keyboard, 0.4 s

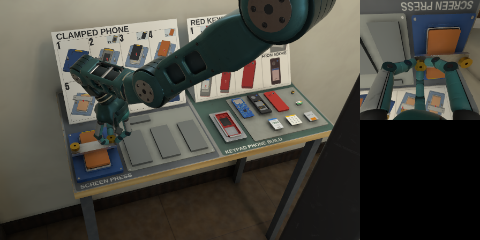R -158 772 761, -7 100 3, -98 -8 20, 22, tips 0 -18 152, 18 10 152, -17 10 153. Base. Camera 818, 4 67 74, 100 -7 0

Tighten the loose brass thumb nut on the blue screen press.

> a3 s3 e51 x15
